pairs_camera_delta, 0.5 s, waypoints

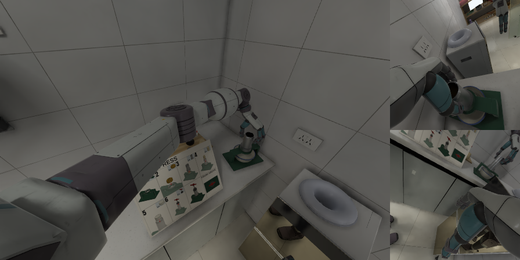R 352 555 472, 0 79 62, -29 -59 75, 119, tips 21 -14 152, 30 130 154, 6 130 154. L 327 46 843, -1 78 62, -81 -37 45, 61, tips 22 -16 153, 30 -97 154, 6 -98 154. Base. Head 18 38. Camera 754, 0 -78 -62

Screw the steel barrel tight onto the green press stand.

R: position x=+0 y=+0 z=+0 rotation rx=+0.0 ry=+0.0 rz=+0.0 thumb thumb_x=+0 thumb_y=+0 thumb_z=+0 index index_x=+0 index_y=+0 index_z=+0 middle middle_x=+0 middle_y=+0 middle_z=+0 | L: position x=+1 y=+0 z=+0 rotation rx=+0.2 ry=-30.1 rz=-24.7 grip=-2 thumb thumb_x=+0 thumb_y=-2 thumb_z=+0 index index_x=+0 index_y=-1 index_z=+0 middle middle_x=+0 middle_y=+0 middle_z=+0 | base forward=+0 left=+0 turn_left=+0.0
